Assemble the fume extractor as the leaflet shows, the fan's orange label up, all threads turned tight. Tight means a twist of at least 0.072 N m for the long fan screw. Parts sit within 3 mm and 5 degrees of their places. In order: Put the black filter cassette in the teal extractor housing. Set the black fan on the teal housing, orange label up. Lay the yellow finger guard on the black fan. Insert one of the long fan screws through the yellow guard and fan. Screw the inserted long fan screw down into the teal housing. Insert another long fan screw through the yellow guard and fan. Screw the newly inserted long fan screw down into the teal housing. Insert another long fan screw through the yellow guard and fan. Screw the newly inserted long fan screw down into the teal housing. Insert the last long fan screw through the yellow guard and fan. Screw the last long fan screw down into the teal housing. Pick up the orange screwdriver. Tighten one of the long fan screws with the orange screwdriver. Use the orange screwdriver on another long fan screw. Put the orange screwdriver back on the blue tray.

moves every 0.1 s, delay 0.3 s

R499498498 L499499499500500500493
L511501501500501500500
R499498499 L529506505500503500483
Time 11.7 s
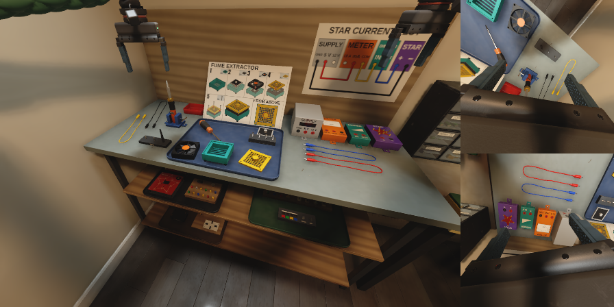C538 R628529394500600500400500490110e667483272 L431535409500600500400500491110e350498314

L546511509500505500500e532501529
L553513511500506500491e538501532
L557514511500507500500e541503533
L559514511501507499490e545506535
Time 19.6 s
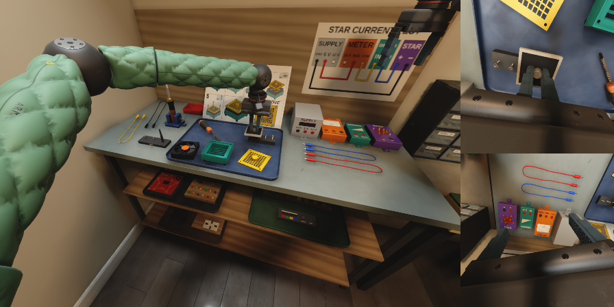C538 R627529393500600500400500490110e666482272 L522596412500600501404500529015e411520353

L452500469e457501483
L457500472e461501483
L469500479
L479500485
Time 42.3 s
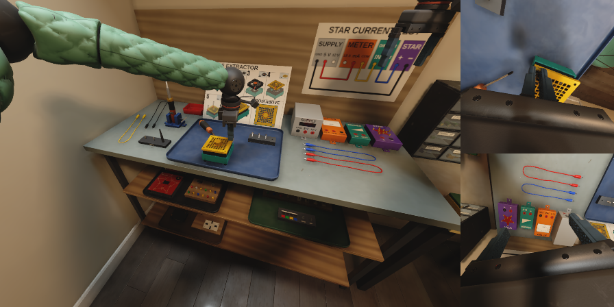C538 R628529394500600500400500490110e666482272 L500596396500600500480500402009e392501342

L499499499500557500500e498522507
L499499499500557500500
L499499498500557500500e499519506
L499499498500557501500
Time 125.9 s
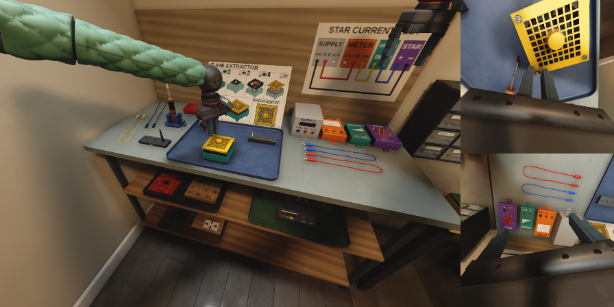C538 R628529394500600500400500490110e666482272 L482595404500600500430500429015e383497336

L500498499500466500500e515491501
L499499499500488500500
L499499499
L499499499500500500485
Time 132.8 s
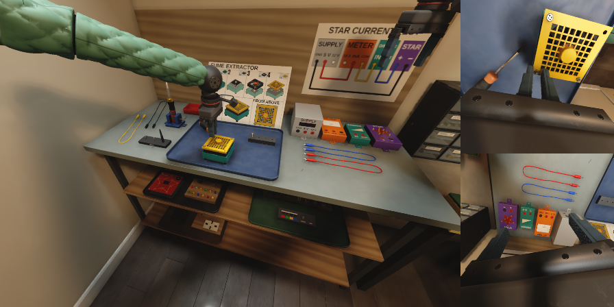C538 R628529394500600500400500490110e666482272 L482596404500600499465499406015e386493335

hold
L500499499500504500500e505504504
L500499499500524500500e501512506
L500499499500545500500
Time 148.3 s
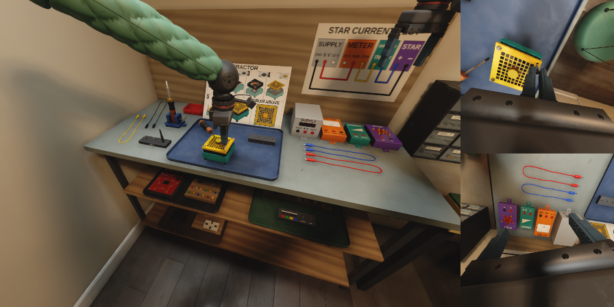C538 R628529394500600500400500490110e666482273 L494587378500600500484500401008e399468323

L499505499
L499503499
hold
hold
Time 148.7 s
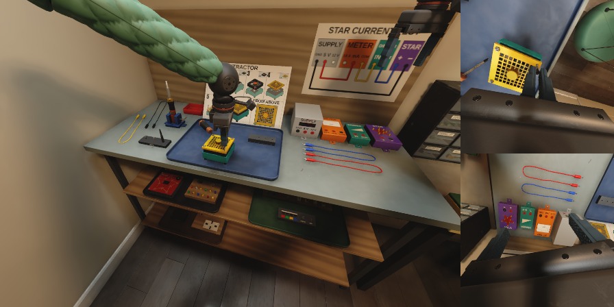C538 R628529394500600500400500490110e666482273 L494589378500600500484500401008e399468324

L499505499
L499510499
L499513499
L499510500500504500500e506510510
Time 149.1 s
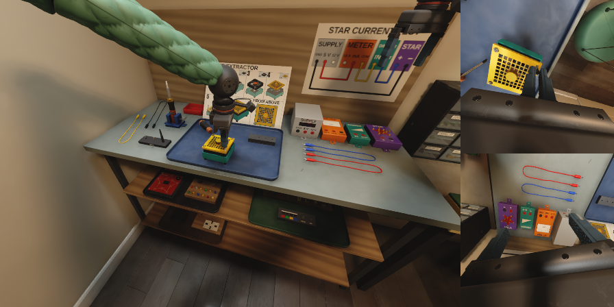C538 R628529394500600500400500490110e666482273 L494590378500600500484500401008e399469324

L499506499500523500500e496518512
L500501499500544500500e485527515
L499500499500555500500
L499500499500558500500e482533516
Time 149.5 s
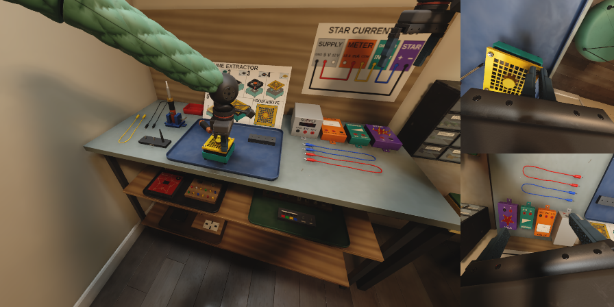C538 R628529394500600500400500490110e666482273 L494595378500600500478500403008e400471326

L499500499500557500500
L500500500500556500500e487530513
L500500500500557500500e489529513
L500500500500556500500e490528512
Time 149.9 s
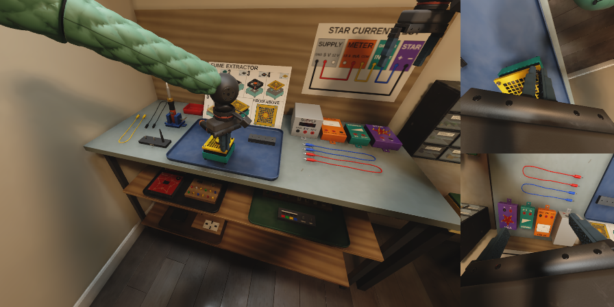C538 R628529394500600500400500490110e666482273 L494595378500600500415500447008e392481331

L499500499500556500500e491528511
L499500499500556500500e492527510
L499500499500556500500e492525509
L499500499500556500500
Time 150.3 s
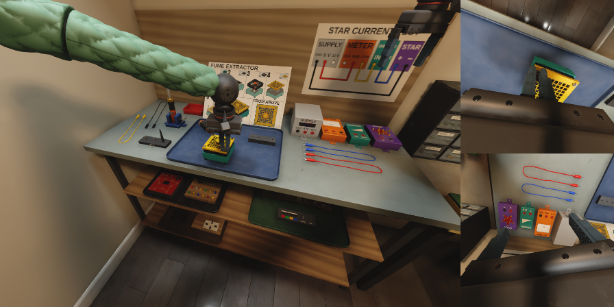C538 R628529394500600500400500490110e666482273 L494595378500600500404500528008e386491334

L499500499500557500500e496524509
L499500499500556500500
L499500499500557500500e498521508
L499500499500557500500
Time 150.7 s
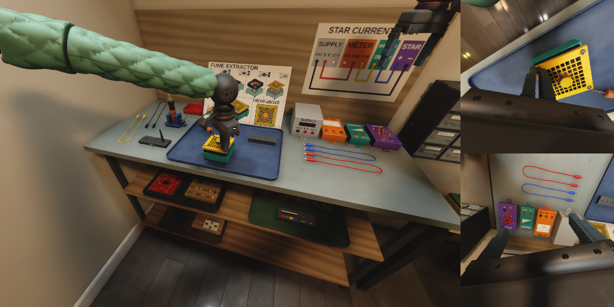C538 R628529394500600500400500490110e666482273 L494595378500600500456500590008e381501337

L499500499500557500500e499520507
L499500499500556500500
L499500499500556500500e500518506
L499500499500556500500
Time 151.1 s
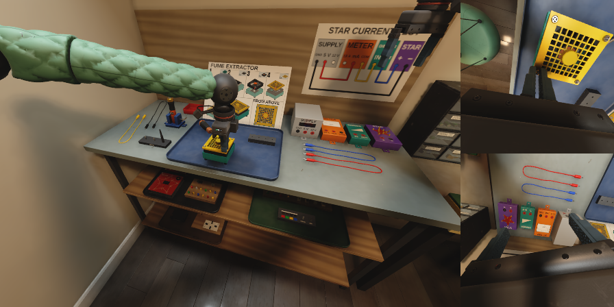C538 R628529394500600500400500490110e666482273 L494595378500600500538500593008e378508339

L499500499500557500500e501517506
L499500499500556500500
L499500499500556500500e502517506
L499500499500556500500
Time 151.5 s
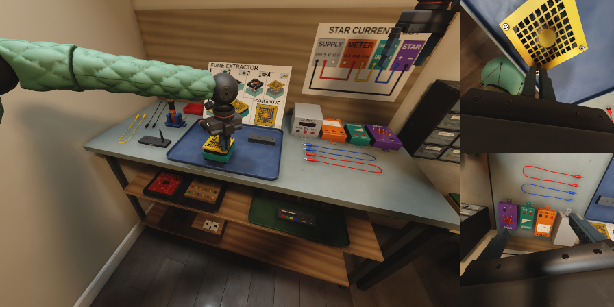C538 R628529394500600500400500490110e666482273 L494595378500600500594500534008e376515340

L499500499501556500500e502514505
L499500499501553500507
L499500499500534500500
hold
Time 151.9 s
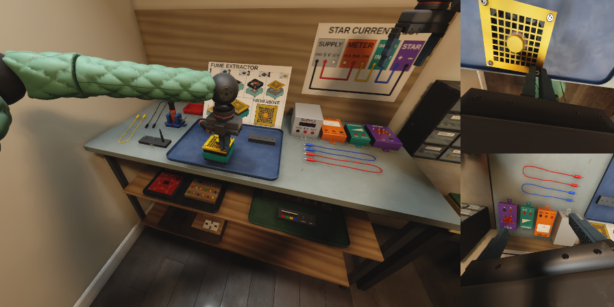C538 R628529394500600500400500490110e666482273 L494595378500600500589500454008e375521341

L500499499500502500500
hold
hold
hold
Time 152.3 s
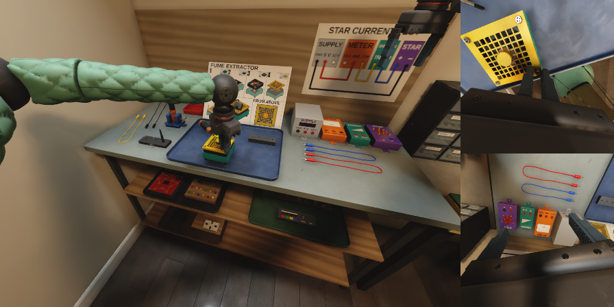C538 R628529394500600500400500490110e666482272 L494596378500600500564500423015e374524342

L499498499
hold
L499498499500496500500
L499499499500477500500e504496501
L499499499500456500500
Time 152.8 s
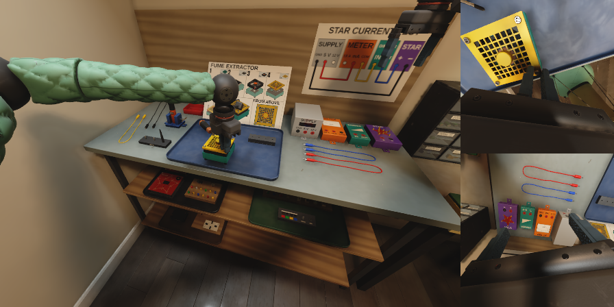C538 R628529394500600500400500490110e666482272 L494596378500600500564500423015e374524342

L499498499500445500500e507491501
L499499498500444500500
L499498499501443500500e506488500
L499499499500442500500
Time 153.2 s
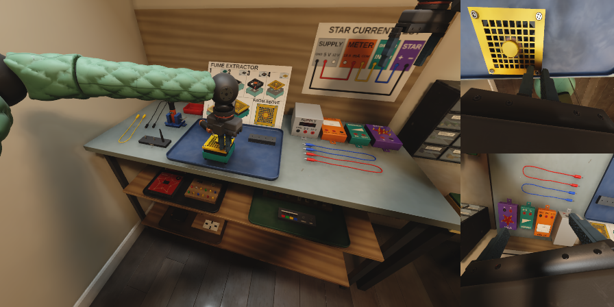C538 R628529394500600500400500490110e666482272 L494595378500600500590500456015e375521341

L500498499500444500500e508490501
L500499499500443500500e508488500
L499498499500443500500
L499498499500444500500e507489500
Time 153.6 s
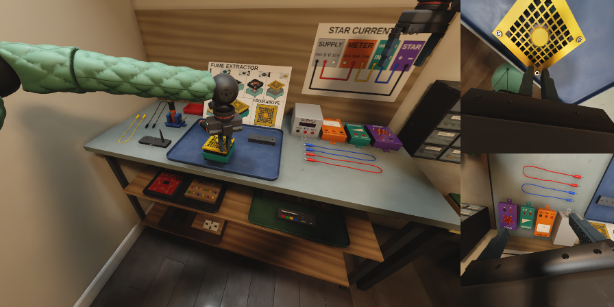C538 R628529394500600500400500490110e666482272 L494596378500600500596500527015e376516340

L499499499500443500500
L499498499501444500500e510487500
L499499499500444500500e510485499
L500498499500443500500
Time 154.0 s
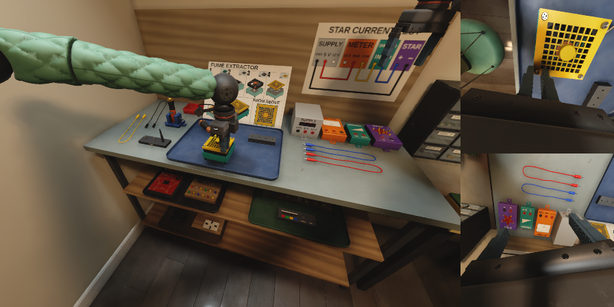C538 R628529394500600500400500490110e666482272 L494595378500600500534500594015e378510339

L499498498500443500500e511486499
L499498499501443500500
L499498499501443500500e513483498
L499499499500444499500e514483498
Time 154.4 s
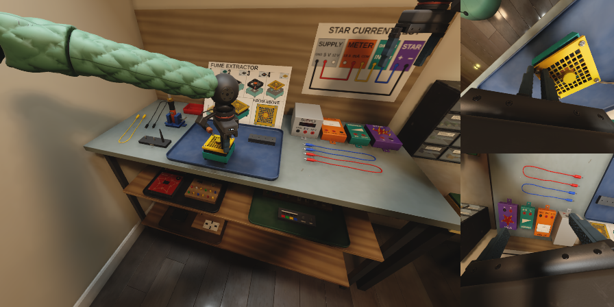C538 R628529394500600500400500490110e666482273 L494596378500600500454500589015e380503337

L499498499500443499500
L499498499500443500500e516482498
L499498499500444500500
L500498499500444500500e519480497
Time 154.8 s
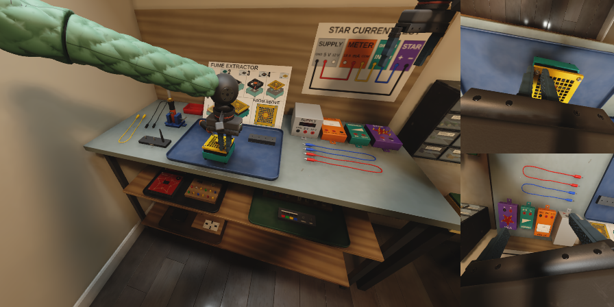C538 R628529394500600500400500490110e666482273 L494595378500600500403500525015e384494335

L499499499500443500500
L499498499500443500500e523478494
L499499498501444500500
L499498499501447500500e525479494
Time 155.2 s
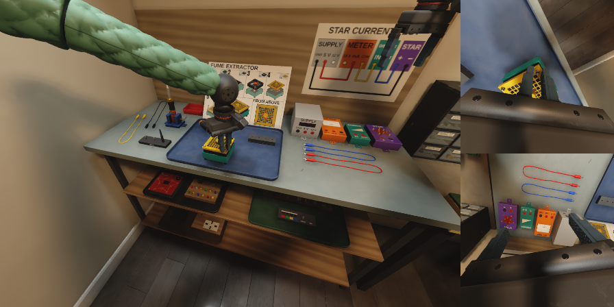C538 R628529394500600500400500490110e666482273 L494596378500600500417500445015e390485332

L500498499500466500500
L499498499500488500500
hold
L499499499500500499486
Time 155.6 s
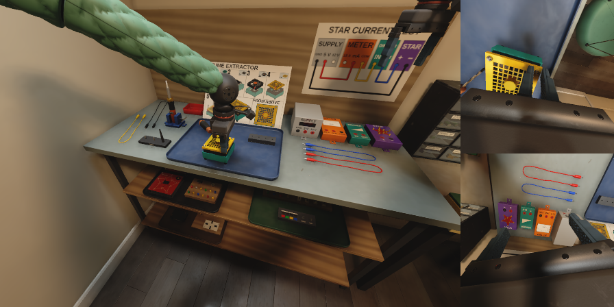C538 R628529394500600500400500490110e666482273 L494595378500600500479500402015e399473328

hold
hold
hold
L499498499500504500500
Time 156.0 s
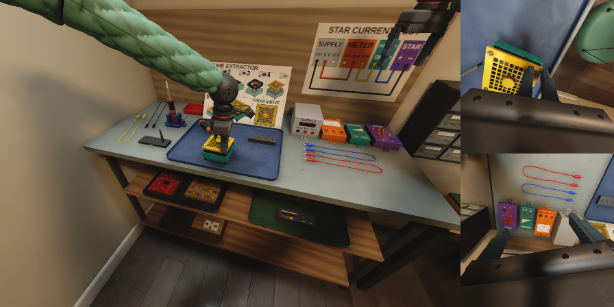C538 R628529394500600500400500490110e666482273 L494595378500600500484500401015e400472327

L499499499500524500500e494515510
L499499499501545500500
L499499499501554500500e483531515
L499499499500556500500
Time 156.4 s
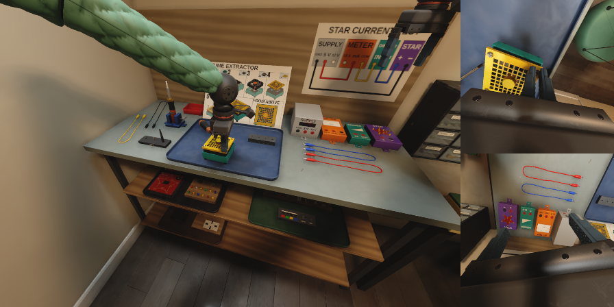C538 R628529394500600500400500490110e666482273 L494595378500600499478499403008e399472327

L499499499500556500500e486531514
L500499500500555500500
L500498500500557500500e490528512
L499499499500557500500
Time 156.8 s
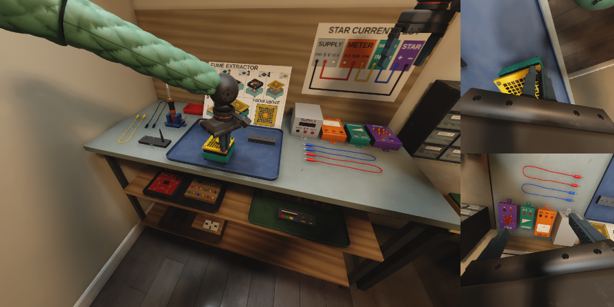C538 R628529394500600500400500490110e666482273 L494595378500600500415500447008e391482331

L499499499500557500500e492525510
L499498499500556500500
L499498499500556500500e495523509
L499499499500557500500
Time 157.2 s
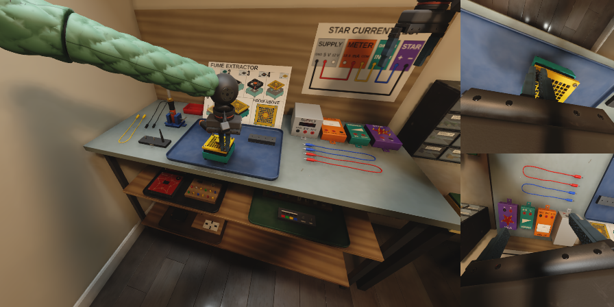C538 R628529394500600500400500490110e666482273 L494595378500600500404500528008e385493335

L499499499500557500500e496522508
L499499499500556500500
L500499500500557500500e498520507
L500499499500556500500
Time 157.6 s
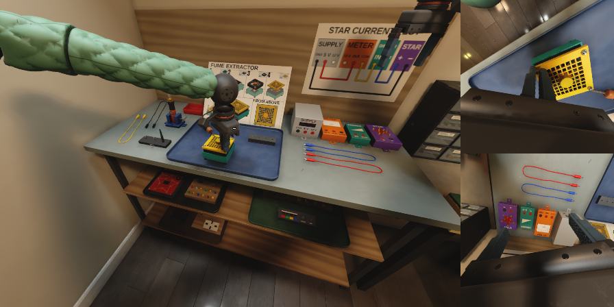C538 R628529394500600500400500490110e666482273 L494596378500600500456500590008e380502337

L500499500501556500500e498518506
L499499499500557500500
L499498499500557500500e499517506
L499499499500557500500e499516505
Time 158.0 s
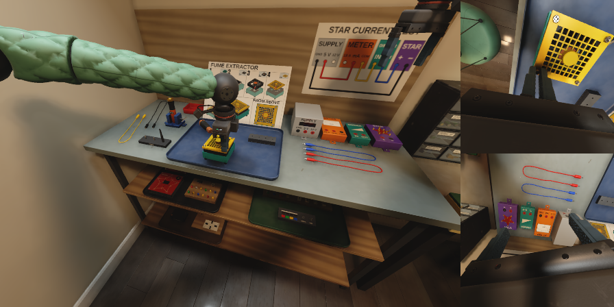C538 R628529394500600500400500490110e666482273 L494595378500600500536501593008e378509339

L499498499500557499500
L499499499500557500500e500517505
L499498499500556500500
L500499499500557500500e501514505
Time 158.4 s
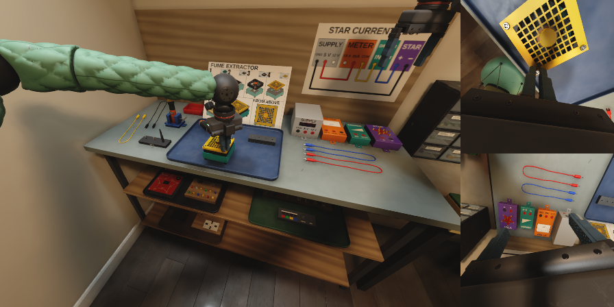C538 R628529394500600500400500490110e666482273 L494595378500600500594500534008e376515340

L499499499500557500500
L500498499500553500510e501512504
L499499499500534499507
L500498499500512499500
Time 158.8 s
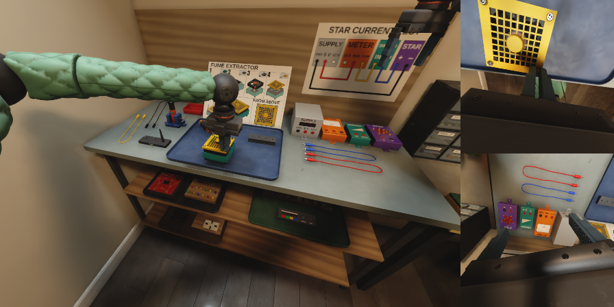C538 R628529394500600500400500490110e666482272 L494596378500600499589500454008e375521341

hold
L499498499
hold
hold
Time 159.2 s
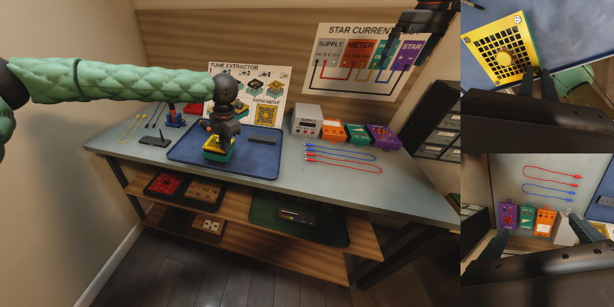C538 R628529394500600500400500490110e666482272 L494595378500600499563499423015e374524341

hold
L499499499501477500500e505497502
L499499499501454500500
L500498499500445500500e506491501
L500499498500443500500
L499498499500444500500e507490501
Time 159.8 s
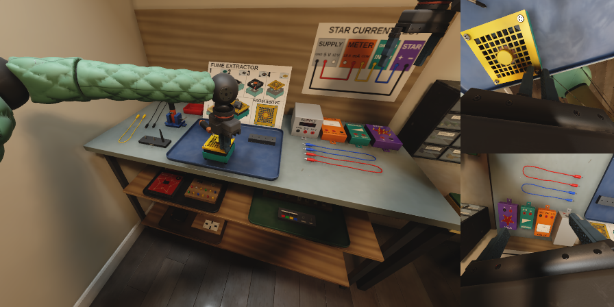C538 R628529394500600500400500490110e666482272 L494596378500600500573500432015e374523341

L499498499500443500500
L499499499500443500500e506489500
L499499499500444500500
L499498499500443500500e508488500
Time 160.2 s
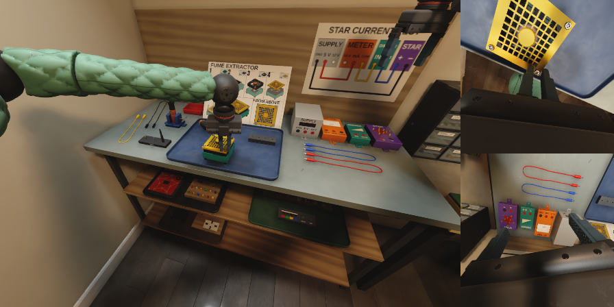C538 R628529394500600500400500490110e666482272 L494596378500600500600500507015e375518341

L500498499500443500500
L499498499500443500500e509488500
L499499499500442500500
L499498499501443500500e510485499
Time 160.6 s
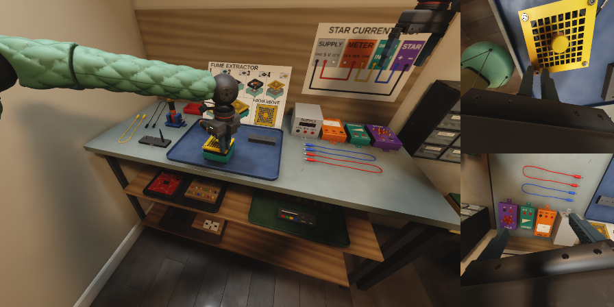C538 R628529394500600500400500490110e666482272 L494596378500600499562501579015e377512339

L500499499501443500500
L499498499500444500500e511485499
L499499499500444499500
L499498499500443500500e512483498
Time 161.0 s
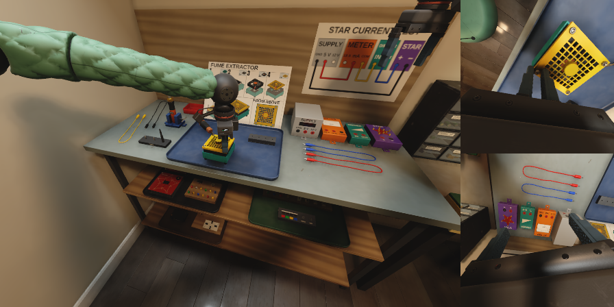C538 R628529394500600500400500490110e666482272 L494596378500600500483500598015e379505338

L499499498500444500500
L499497499500443500500e515480497
L499499499500444500500
L499498499501443500500e517481497
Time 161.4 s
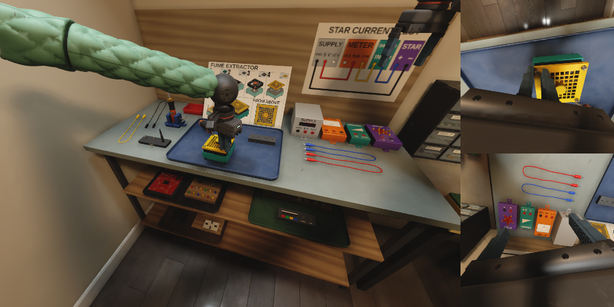C538 R628529394500600500400500490110e666482273 L494596378500600500416500554015e383497336

L499499499501443500500e518481497
L500498499500444499500e520480496
L499498499500444499500
L499498499500443500500e523480495
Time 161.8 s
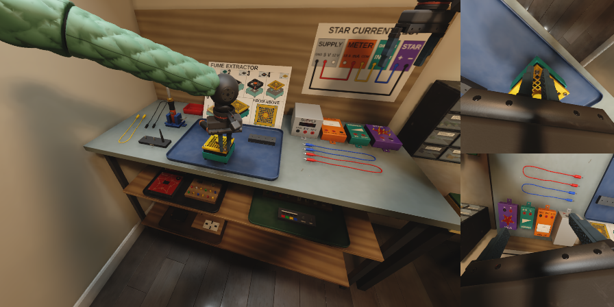C538 R628529394500600500400500490110e666482273 L494596378500600500404500473015e388488333

L499499499500447500500
L500499499500467500500
L499499499500488500500
hold
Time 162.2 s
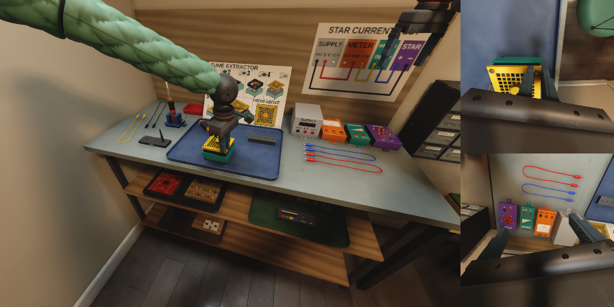C538 R628529394500600500400500490110e666482273 L494595378500600500456500410015e395477329

L499498499500500500485
hold
hold
hold
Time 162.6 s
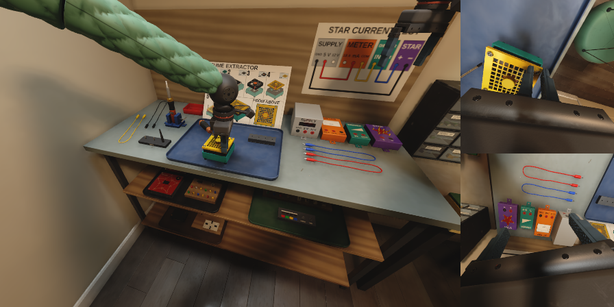C538 R628529394500600500400500490110e666482273 L494596378500600500484500401015e398474328

L499499499501504500500e504504505
L499499499500524500500e495514509
L499499499500544500500
L499499499500555500500e481532515
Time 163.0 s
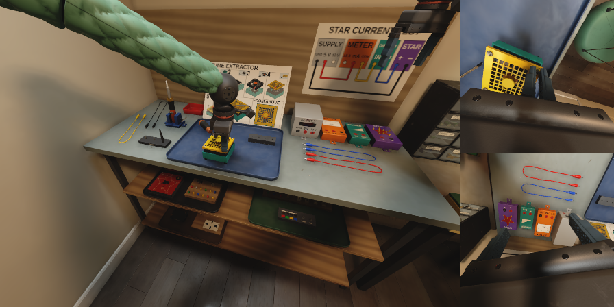C538 R628529394500600500400500490110e666482273 L494595378500600499484499401007e398473328

L499499499500556499500e484530514
L499499499500556500500
L499499499500556500500e488530513
L499499499500556500500
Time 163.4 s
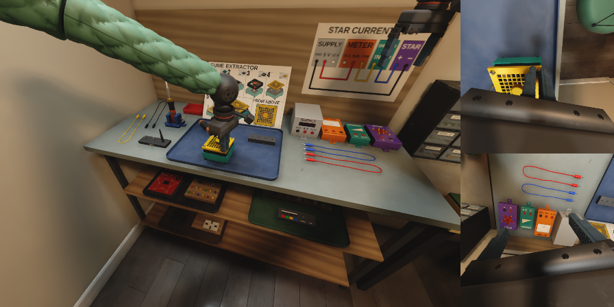C538 R628529394500600500400500490110e666482273 L494595378500600500435500424007e393481331

L500499499500556500500e491526510
L499499499500556500500
L499499499500555500500e494524509
L499499499500556500500
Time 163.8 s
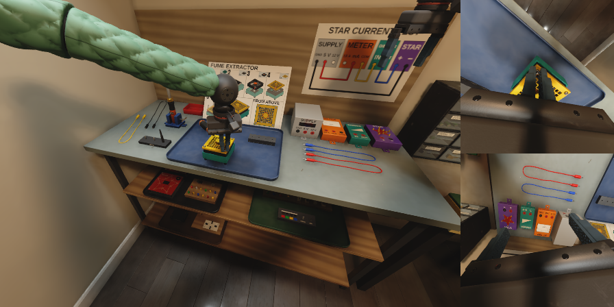C538 R628529394500600500400500490110e666482273 L494596378500600500400500497007e385491334

L500499499500557500500e496524509
L499499499500557500500
L499499499500556500500e498521508
L499499499500557500500
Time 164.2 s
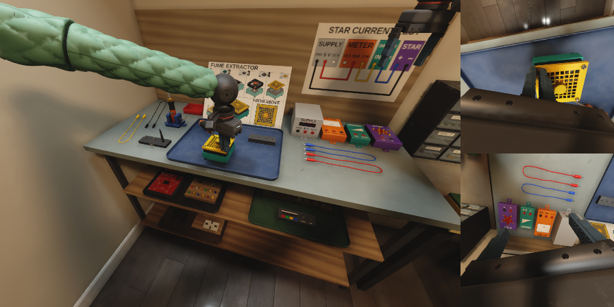C538 R628529394500600500400500490110e666482273 L494596378500600500430500572007e381500337

L499499499500557500500e499519507
L500499500500557500500
L500499500500557500500e499518506
L499499499500557500500
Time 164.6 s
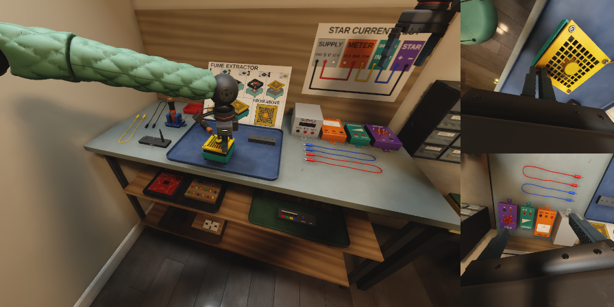C538 R628529394500600500400500490110e666482273 L494596378500600500506500600007e378508339

L498499499500557500500e500516505
L499499499500556500500
L499499499500557500500e501515505
L499499500500556500500
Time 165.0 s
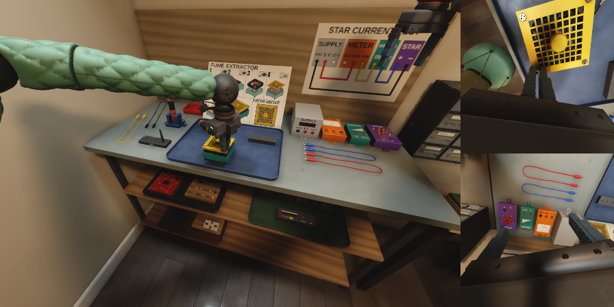C538 R628529394500600500400500490110e666482273 L494596378500600500579500562007e376515340

L500499500500557500500e501515505
L499499499500557499500
L499499499500552499510e501513504
L499499499500534500508
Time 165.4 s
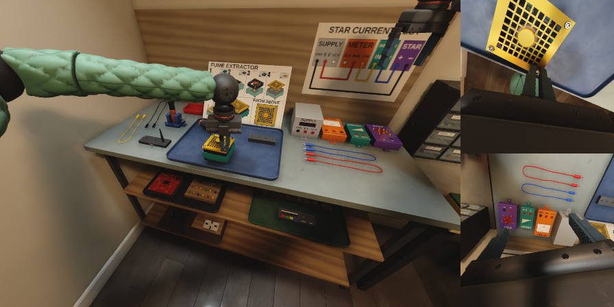C538 R628529394500600500400500490110e666482273 L494595378499600499599500484007e375520341

L499499499501513500500
hold
L500498499500500500500
hold
